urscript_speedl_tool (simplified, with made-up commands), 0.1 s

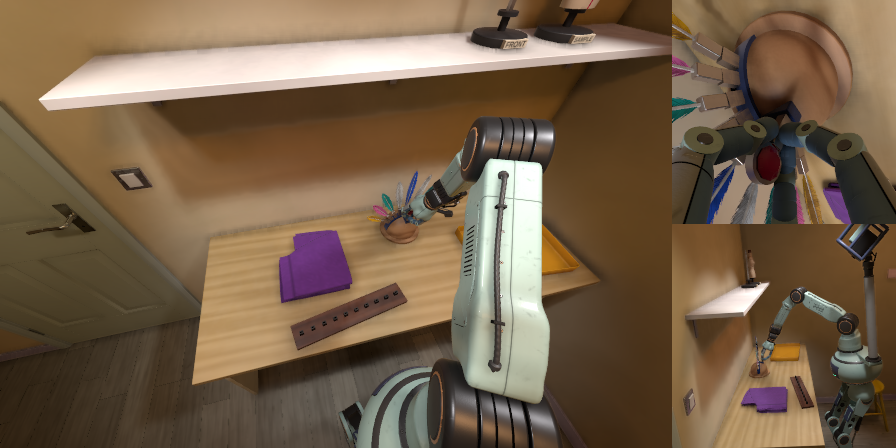R 289 711 652, -18 90 39, -69 17 -71, 4, tips 0 -14 146, 4 2 145, -11 7 145. Base. Camera 834, 0 76 66, 100 0 0

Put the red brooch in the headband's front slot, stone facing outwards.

speedl(in_tool([0.008, 0.003, 0.017, 0.00, 0.00, 0.00]), a=5)
rq_move(255)
set_thumb([0.000, 0.000, 0.000])
set_index([0.000, 0.000, 0.000])
set_middle([0.000, 0.000, 0.000])
set_base([0.000, 0.000, 0.00])
